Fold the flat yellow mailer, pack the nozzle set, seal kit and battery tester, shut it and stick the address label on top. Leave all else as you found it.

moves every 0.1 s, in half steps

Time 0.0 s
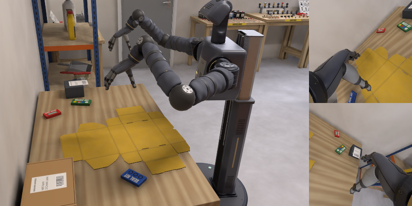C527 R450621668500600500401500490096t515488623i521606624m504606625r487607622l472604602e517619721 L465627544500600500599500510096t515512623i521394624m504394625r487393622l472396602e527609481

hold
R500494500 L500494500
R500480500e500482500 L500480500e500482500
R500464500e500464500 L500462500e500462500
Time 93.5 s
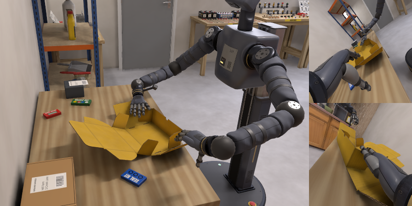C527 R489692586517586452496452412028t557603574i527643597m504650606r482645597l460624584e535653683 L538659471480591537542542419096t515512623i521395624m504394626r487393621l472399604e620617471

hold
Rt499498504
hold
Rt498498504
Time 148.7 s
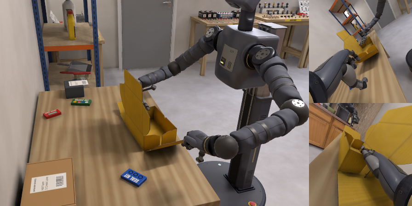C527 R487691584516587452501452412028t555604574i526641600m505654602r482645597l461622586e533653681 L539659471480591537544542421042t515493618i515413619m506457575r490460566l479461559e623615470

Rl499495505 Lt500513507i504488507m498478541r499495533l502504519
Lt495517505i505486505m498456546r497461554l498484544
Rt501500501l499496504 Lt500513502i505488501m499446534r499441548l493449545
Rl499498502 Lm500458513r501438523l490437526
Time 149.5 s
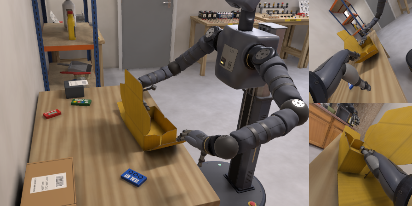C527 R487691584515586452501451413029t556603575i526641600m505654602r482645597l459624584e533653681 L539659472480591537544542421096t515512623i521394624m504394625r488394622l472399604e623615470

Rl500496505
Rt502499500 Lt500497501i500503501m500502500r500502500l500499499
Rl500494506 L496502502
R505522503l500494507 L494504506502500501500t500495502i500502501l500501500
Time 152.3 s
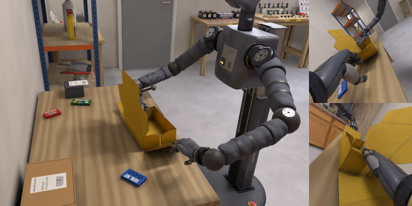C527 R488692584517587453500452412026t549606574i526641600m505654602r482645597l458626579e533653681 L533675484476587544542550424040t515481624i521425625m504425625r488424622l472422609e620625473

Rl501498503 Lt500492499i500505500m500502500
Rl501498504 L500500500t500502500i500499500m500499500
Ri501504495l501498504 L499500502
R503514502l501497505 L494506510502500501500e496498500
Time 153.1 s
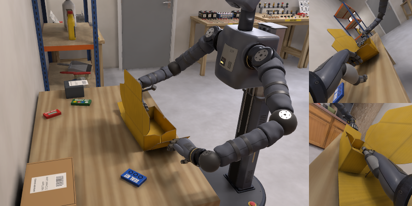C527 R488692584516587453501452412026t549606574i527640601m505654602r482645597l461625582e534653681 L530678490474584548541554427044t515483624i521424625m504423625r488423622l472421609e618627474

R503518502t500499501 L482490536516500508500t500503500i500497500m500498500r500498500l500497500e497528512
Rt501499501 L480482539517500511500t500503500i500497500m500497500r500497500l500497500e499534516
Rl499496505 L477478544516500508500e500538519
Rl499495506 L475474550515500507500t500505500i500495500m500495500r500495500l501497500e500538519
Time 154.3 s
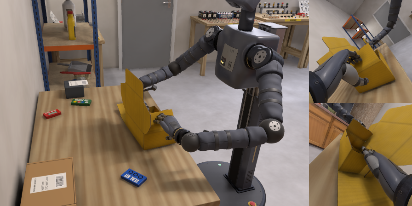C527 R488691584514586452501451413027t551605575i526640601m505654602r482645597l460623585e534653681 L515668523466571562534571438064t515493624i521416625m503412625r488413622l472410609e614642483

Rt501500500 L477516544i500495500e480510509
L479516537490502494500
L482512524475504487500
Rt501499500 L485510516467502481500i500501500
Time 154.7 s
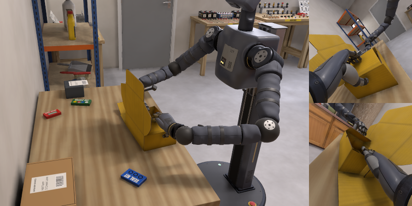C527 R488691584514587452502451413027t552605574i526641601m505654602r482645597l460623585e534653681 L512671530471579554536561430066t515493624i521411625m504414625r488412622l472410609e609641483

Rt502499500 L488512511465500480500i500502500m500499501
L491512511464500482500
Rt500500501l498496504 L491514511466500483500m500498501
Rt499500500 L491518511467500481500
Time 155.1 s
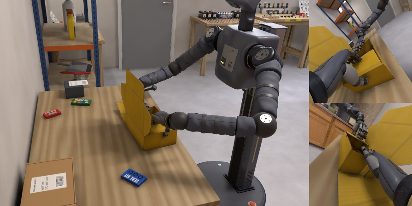C527 R488691584514587452502451413027t552605574i526641601m505654602r482645597l460623585e534653681 L511674532482593533543537418066t515494624i521413625m504413625r488412622l472410609e604634480

L492520509467500481500
Rt501499500 L492520509469500482500
L493520507469500485500t500497500i500503500m500502500r500503500l500501500e464474501
Rt502499501 L500522504471502486500t500495500m500501500l500503500
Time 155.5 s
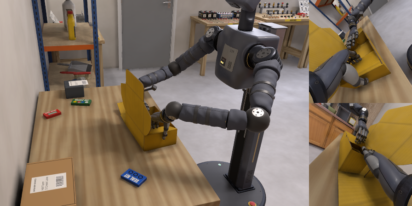C527 R488691584515587452502452413027t551605574i526641601m505654602r482645597l460623585e534653681 L510678533494599510546512412064t515492624i521414625m504412626r488413622l472411609e596629480

Rt501500501 L507526500474504486500t501487499i500507500m500504499r500506500l500505500
Rt500500501 L508526498483502489500t501478498i500511500m500507499r500505500l500505500
L506526494t501487499i500507500m500505499
L502524494t501491500i500508500m500506500r500506500l500505500
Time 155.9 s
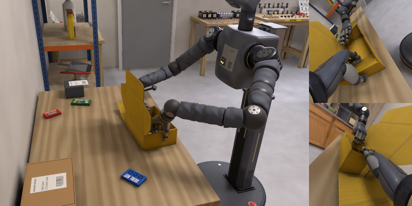C527 R488691584515587452502452413027t552605574i526641601m505654602r482645597l460623585e534653681 L512683532500600500545500411048t515481624i521420625m504418624r488419622l472417609e593627481

Rt500499500 L500524496500502500500t501492499i500508499m500505500r500506500l500506500
Rl499496504 L500522496t501491499i500509499m500505500r500506500l500506500
Rt499500501 L502520494t501489498i500508499m500505500r500505500l500505500
Rt500500501 L500518493t501488498i500507499m500505500r500504500l500504500
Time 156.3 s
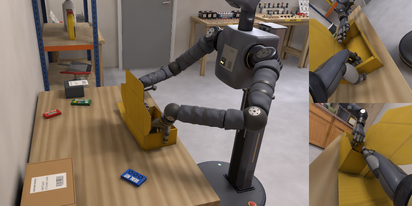C527 R488691584515587452502452413027t551605574i526641601m505654602r482645597l460622586e534653681 L513686530500600499545500411037t515477623i521427625m504423625r488425622l472424609e594629481

L499516494t501488498i500507500m500505500r500504500l500504500
L500514496t500488497i500507499m500505499r500504500l500504500
L499514494t500487497i500507499m500505499r500504500l500504500
L496516495503500499500t501487497i500507498m500505499r500504500l500504500
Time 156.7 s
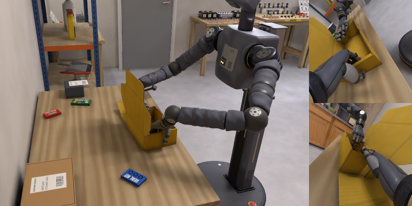C527 R488691584515587452502452413027t551605574i526641601m505654602r482645597l460622586e534653681 L513688529499600500545500411025t515470622i521432624m504430624r488430622l472429609e595629481

L493518493504500500500t501487497i500509498r500503499
L494520491t501485496i500510498m500504500r500503499
Rt500499501 L496520491503500502500t501484496i500510498r500503499
L498518489506498502500t501483495i499511498l500501500
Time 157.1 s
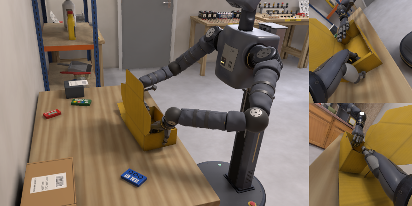C527 R488691584515587452502452412027t551605574i526641600m505654602r482645597l460622586e534653681 L513688529498600502544503410024t516470623i521432624m504431624r488431621l472431609e595630481

L497518486508498503500t501482495i499512498m500505499
Rt502499500 L497516486510500504500t501481494i499514497m500506498l500502500
L499514487511500505500t501481494i500515496m501507498r500504499
Rt501499500 L500514486511498505500t500481494i499516496
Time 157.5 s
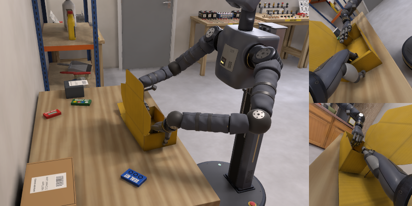C527 R488691584515587452502452412027t550605574i526641600m505654602r482645597l460622586e534653681 L513688528495599511544512411021t516467622i521432625m504430625r488431621l472432609e598631481

Rt500500501l499497504 L498510485513498506500t500480493i499517495m500508497r500505499l501503500
Rt501500501 L498508485511498505500
Rt502499501l499497504 L499508487508498505500t501480493i499520494m500510497r501506499l501504499
Rl499497504 L498506489507498504500
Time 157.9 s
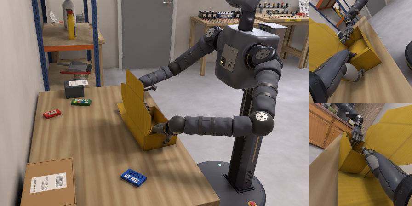C527 R488691584515587452502452413027t552605575i526641600m505654602r482645597l460624584e534653681 L514688527491598517543519412014t516463621i521435625m504433624r488433621l472433610e601633480

Rt499500500l499497503 Lm501509497r500506499l501504499
Rl499496504 Lt501483494i500516495m500508498
Rl499495506 L493504496500498500500i500515495r500504499
Rl499495506 L493506496495498497500t500483493r500504499l500503500
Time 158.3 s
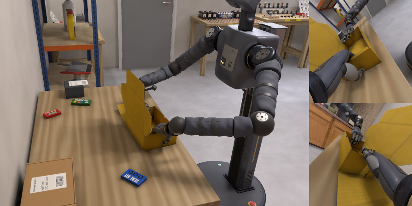C527 R488691584514587452502451413027t550605575i526641600m505654602r482645597l460624584e534653681 L514688526491598517543519412005t516460621i521440624m504439623r488437621l473435609e601633480

Rl499496505 L493506500485498493500t500482493i500514495m500506498
Rl498495505 L492508502480498490500
L492508502480498490500i499514495l500503500
Rt501500500l498496504 L493510500485498493500
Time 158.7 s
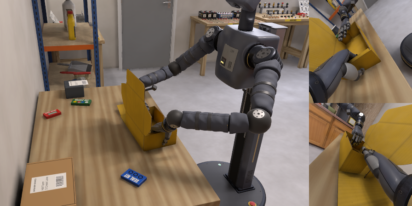C527 R488691584515587452502451413027t550605574i526641600m505654602r482645597l460622586e534653681 L514688527498600504545505411004t516460622i521442624m504440623r488439620l472438609e598631480

Rt501500500l499496503 L493510500492500495500t500481492i499514495m501506499l500501500
Le493494500
Lt501480492l501501500
Rt500499500
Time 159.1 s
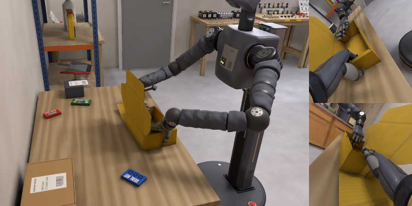C527 R488692584515587452501452412026t551606574i526641600m505654602r482645597l460621586e534653681 L514688527499600501545502411004t516460622i522442624m505441624r488439620l472438609e596629480

Rl498498502
Rt502499501 Lt500481492i498512496m500505498l500501500
Rt502499501l498499502 L497512498497498512500t499486495i499509497m500504498r500501500
L499512497493498526500t498490497i499507498m500503499
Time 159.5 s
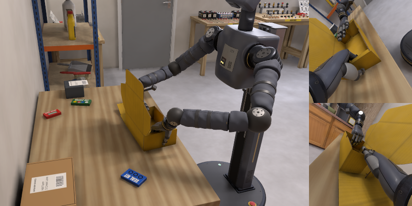C527 R488692584516587452501452412027t550606574i526641600m505654602r482645597l460623584e534653681 L514688527493600500545503411004t516461622i521442624m504441624r488439620l473439609e597629480

Rl499498503 L500512496491498537500t498492497
Rt501499501l500496505 L499512494490498539500t498493498i499506498m500502499
R501520503t501499501 L496510495490496539500t499494498i499505498
L496508495491496540500r500501500
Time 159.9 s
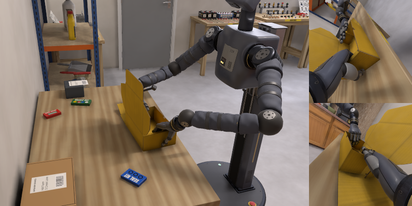C527 R488691584515587452501452413027t550605574i526641600m505654602r482645597l460624584e534653681 L513689526467594492545508411005t514462623i521442624m504440624r487439621l472438609e607630477

Rl499495505 L498506496491496540500i500505499m500503499
Rl499495505 L498506496492496538500t501493498i500504499
L497508498494496527500
Rl499496504 L496516495t501493498i500503499m500502499
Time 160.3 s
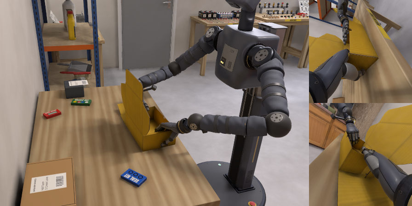C527 R488691584515587452501452413027t550605574i526641600m505654602r482645597l461622586e534653681 L513689526448585487545513412006t515463623i521443624m504441624r487439621l473437610e615631476

L498524496i500502500
Ri500500499l498497503 L498532496
L499540494t502490497i500503499m500501500
L499546494t502490497
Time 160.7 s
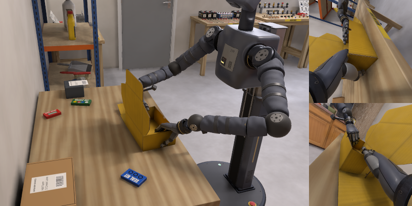C527 R488691584515587452501452412026t550605574i526639602m505654602r482645597l460621586e534653681 L513690527448585487545514412006t514464623i521444624m504441624r487439621l473437610e615632477

Ri500504495l499498503 L499548494
L500552493
L500554493
Rt501500500
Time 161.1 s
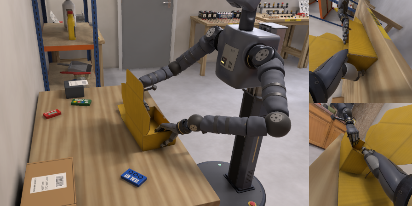C527 R488691585515587452501452412027t550605575i526640601m505654602r482645597l459623585e534653681 L513690527449585488546515412006t513464623i521444624m504441624r487439621l473438609e614632477

Ri501503496
Rl500497504
Rl501497504 L500552493
Rl501497504 L500538493
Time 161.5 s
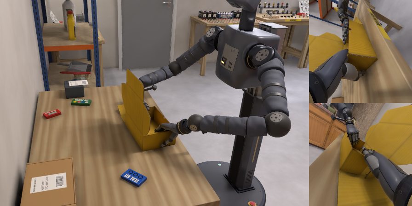C527 R488691585515587452501451413027t550605574i527640601m505654602r482645597l460625583e534653681 L513690527449585488546514412006t513464623i521444624m504441624r487439621l472438609e614632477

L498520492t503491497l500501500
L497510493t501496499i500501500
Rl499495506 L497502493t500501500i500500499m500499500r500499500l500499500
R501508503 L499496494t500502500i500499500m500498500r500498500l500498500
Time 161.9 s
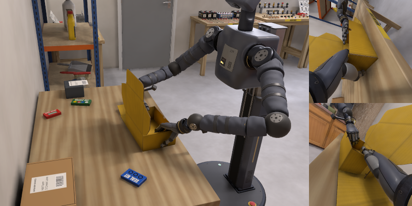C527 R488691584514587452502451413027t551605574i527640601m505654602r482645597l461625583e534653681 L513689526449585487545513412008t513465624i521443624m504440624r487438621l473437610e615632476

R501490503l499494506 L496492495t499500500i500501500m500500499r500500499l500500499
R502470501504502493500t502499500l499495505e489480514 L498488496t500501500i500499500m500499500r500499500l500499500
R502450501t504499500e487476520 L498480499t500502500i500498500m500498500r500498500l500498500
R497432512t504499500l500502498e487472525 L502464504502502489500t501509500i500492500m500493501r500493501l500492500
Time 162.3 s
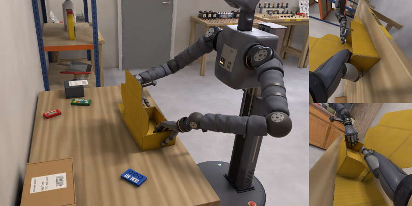C527 R488683585516587454500453412027t553604574i527641601m505654602r482645597l460619589e532650684 L512686526449585487545513412011t513467624i521441624m504439624r487437621l473435609e616630476

R490422527500500500500t503499500l500503496e486468529 L507448507503502473500t501504501i500495501m500497501r500498501l500497500
R477434552501496503500e489466533 L505436508503504466500t501509501i500490501m500492501r500493501l500493500
R464456575501490506500l500502498e491470530 L501436506504504464500t501503501i500496501m500497501r500498500l500499500
R460474589500486507500e493472526 L498438503503502466500t501508500i500491500m500491500r500492500l500493500
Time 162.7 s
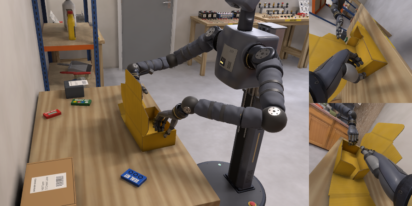C527 R482671597516588455505454411028t555604574i527641601m505654602r482645597l460623585e530644691 L514673527470595490545505411027t514474625i521432625m504432625r487431622l473429609e609625474

R459476590500486507500 L496444502502500471500t501501500i500498500m500499500r500499500l499500500
R460476589501486506500 L489462510501498479500t501508500i500491500m500492500r500492500l500492500
R460476589503486507500 L482482524503494488500t500502500i500498500m500499500r500499500l500499500
R460476589502486508500 L478494531503492495500t500509500i500491500m500492500r500492500l500491500
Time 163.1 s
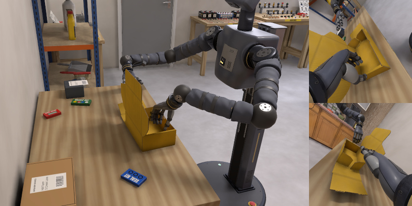C527 R475666614516589457515455412028t555604574i527641601m505654602r482645597l460623585e528638695 L513667530483598491547500412039t515480625i521426625m504426625r487425622l473423610e600622476

R460478589502486508500 L475498532502492497500t500502500i500499500m500499500r500499500l500499500
R461478587503488507500 L477502533502492497500t500509500i500492500m500492500r500492500l500493500
R462478582503488507500 L477506533502492497500t500502500i500499500m500499500r500499500l500499499
R467480571501490506500e477464495 L476524530502492497500t500508500i500492500m500492500r500492500l500493500e470510517
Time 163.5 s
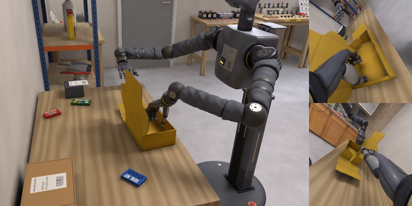C527 R465661634514590459527456414028t555604574i527641601m505654602r482645597l460623585e524631695 L507667537486599492553500415051t515486625i521420625m504420625r487420622l473418609e593624479

R475484555502492504500 L480546528502492497500l500494500
R486492534502494501500 L488572519l500495500
L495592508501498498500
L499588502
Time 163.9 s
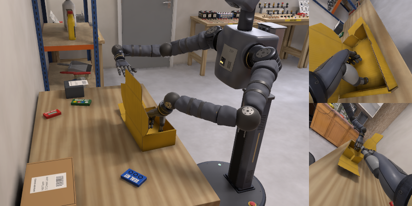C527 R463659640515590460530457415028t555604574i527641601m505654602r482645597l460623585e521627694 L504683541489599492555500417061t515491625i521415625m504415625r487414622l473412609e590630484

R501500498502500501500 L500570500
L500548500
L502534501
L502528501
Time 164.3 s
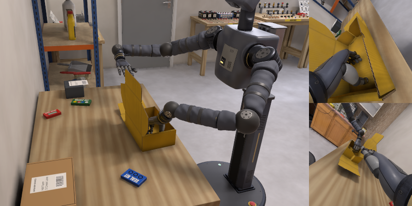C527 R463659640514591460531458415028t555604574i527641601m505654602r482645597l460623585e521627694 L504691541488599493555501417061t514492625i521416625m504415625r487414622l473412609e590634486

L504538498
L503542495
Li501496501
Lt502498500
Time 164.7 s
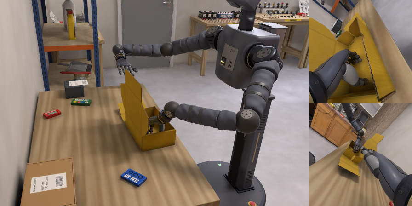C527 R464659641514591460531458415028t555604574i527641600m505654602r482645597l460623585e521627694 L504691542487599493555501417062t514494624i520418625m504415625r487414622l473412609e590635486

Lt502497500i501495501
Li501494501
Lt502496500i501493501
R493504496 Lt503496501
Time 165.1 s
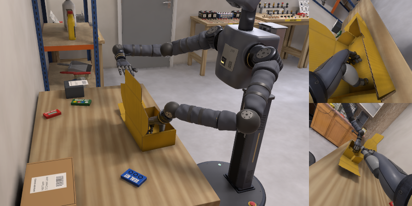C527 R464659641514591460531458415028t555604574i527641600m505654602r482645597l460623585e521627694 L504691542487599494555502417062t514493624i521417625m504415625r487414622l473412609e590635486

R489506495 Lt503496501i501493501
R487506494 Lt503496501i501492501
Lt503496501
Li501491500
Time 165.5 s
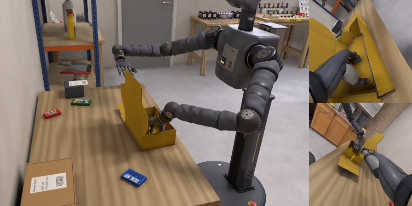C527 R463659640514591460531458415028t555604574i527641600m505654602r482645597l460623585e520627693 L504691541486599494555502417061t514493624i521417626m504415625r487414622l473412609e590635486

Lt503495501
Lt503496500
Rt502499501i500502498 Li502491499
Rt518484510i498494506m499494506r500498502 Lt504496500
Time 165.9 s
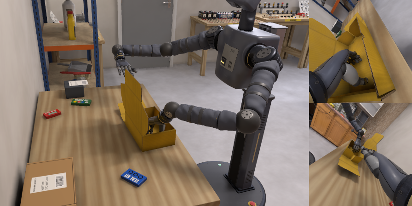C527 R463659640514591460531458415029t556604574i527641600m505654602r482645597l460623585e520627693 L504691541487599493555502417061t514492624i521416625m504415625r487414622l473412609e590635486

Rt522456528i496481516m499483514r502490510l502497503 Li502490500
Rt504426543i495470522m499469519r503480517l505492509
Rt462409542m500465515r504474518l509486514
Rt442422524i498484509m500471510r503473515l510484514 Li501490500
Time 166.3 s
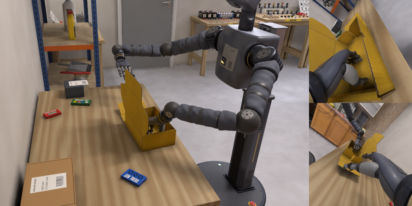C527 R463659640514591460531458415068t566537617i522615620m504624621r485627613l465616593e520627693 L504691541487599493555502417061t515492624i521416625m504415625r487414622l473412609e590635486

Rt455454508i499491504m500482505r502480509l507489508
Rt473478497r501489504
Rl501499501
R495506492t494498499i500496501m500496500r500496500l501500500 L503540499
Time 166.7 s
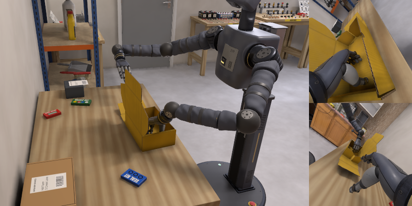C527 R463659640514591460531458415096t517490623i521606624m504607626r487607622l472602603e520627693 L504691541487599493555502417061t515492624i521416625m504415625r487414622l473412609e590635486

R501508479503500499500i500497501 L502538501i500489500
R506512468504500500500t499504501i500495501m500495499r500495500l500498501 L501536503
R508512465506500502500m500497500l500498501
R507512467506502502500t500506501i500495500m500495500r500495500l500499501
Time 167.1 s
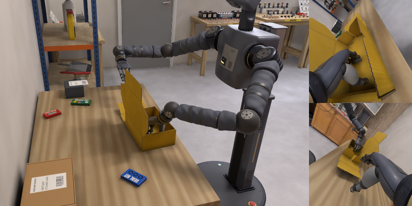C527 R465661634513592463531461413094t515492624i521600625m504601625r487602622l472601604e521629693 L504691541487599493555502416061t515492624i521416625m504415625r487414622l473412609e590635486

R507512467504502500500t500508502i500497501m500499501l500497502 Lt504495501i501487500
R509512468504500500500t500504500i500498500m500498500l500502499
R509512468504500500500t500505501i500497501m500499500r500496500l500496502
R507512467506500502500t500512501i500492501m500496500r500495500l501495503 Li501486499
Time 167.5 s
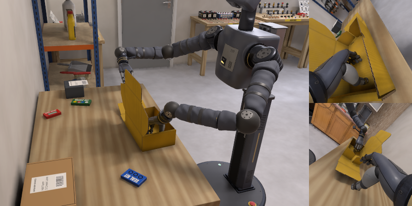C527 R468662627512594467531465412084t515499625i521597626m504599625r487597622l472599605e522631693 L504691541487599493555502416061t515492625i521417626m504415625r487414622l473412609e590635486

R507512467506500502500t500503500i500497500m500495500r500495500l500496502
R507512467504500500500r500495500l500496502 Li501485499
R509512468504500500500t500497499i500500499m500496500r500496500l500498501 Lt503497500i500492499
R508512465504500500500t500500499i500498499m500495500r500495500l500497501e498500499 Lt501493500i500504500m500501500
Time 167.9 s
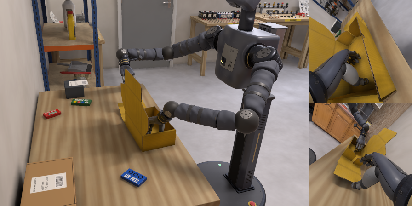C527 R471664621510595470531469410076t515502625i521593626m504594625r487591621l472594607e523632692 L504691542487599492555500417069t515494624i521406625m504415625r487414622l473412609e589635486

R508510465504500500500i500497500m500495500r500496500l500496502e499500497 Lt501488500i500511501m500503500
R507510467506500502500t500503500i500496500m500495500r500495500 Lt501485500i500513501
R510510466506500502500t500504500i500495500m500495500r500496500l500494501
R510512466504502500500t500505500i500491500m500495500r500495500l500495501
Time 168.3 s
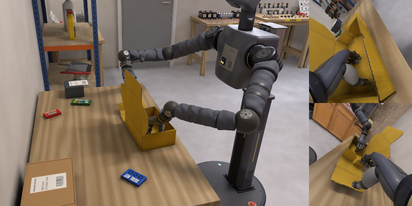C527 R474665614509596474532473409067t515505625i521588625m504587626r487586621l473587610e522632691 L504691542487599493555501417068t514495624i521407625m504418625r487414622l473412609e589635486

R508512465504502500500i500496500m500495500r500496500l500497500
R508512465506500502500t500504500i500495500m500495500r500495500l500501499
R508512465t500504500i500495500m500495500r500496500l499503498
R509518463504500500500t500510500m500495500r500495500l499497498
